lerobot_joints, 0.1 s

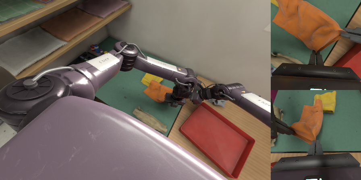R joints 77 19 -119 56 -29 34 -132, 578 -39 83, -4 59 -81, 100 8 1, 3. L joints 70 11 -98 75 -72 -21 -3, 475 11 81, 9 3 -100, 39 -92 1, 2. Torso joints 851. Base. Head 35 59. Camera 114 37 746, 41 29 -86, 57 -82 0
{"right_j1.pos": 77.4, "right_j2.pos": 18.9, "right_j3.pos": -119.3, "right_j4.pos": 56.2, "right_j5.pos": -29.1, "right_j6.pos": 33.7, "right_j7.pos": -132.3, "right_grip.pos": 3, "left_j1.pos": 70.2, "left_j2.pos": 10.7, "left_j3.pos": -98.4, "left_j4.pos": 75.4, "left_j5.pos": -72.4, "left_j6.pos": -21.5, "left_j7.pos": -3.5, "left_grip.pos": 2, "t1.pos": 851.5, "forward.pos": 0.0, "left.pos": 0.0, "turn_left.pos": 0.0, "pan.pos": 34.8, "tilt.pos": 59.4}

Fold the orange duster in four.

{"right_j1.pos": 77.7, "right_j2.pos": 22.1, "right_j3.pos": -114.2, "right_j4.pos": 61.9, "right_j5.pos": -32.0, "right_j6.pos": 28.6, "right_j7.pos": -131.0, "right_grip.pos": 3, "left_j1.pos": 72.5, "left_j2.pos": 14.2, "left_j3.pos": -98.7, "left_j4.pos": 81.6, "left_j5.pos": -73.6, "left_j6.pos": -23.1, "left_j7.pos": -4.6, "left_grip.pos": 3, "t1.pos": 852.4, "forward.pos": 0.1, "left.pos": 0.0, "turn_left.pos": 0.0, "pan.pos": 34.8, "tilt.pos": 59.4}
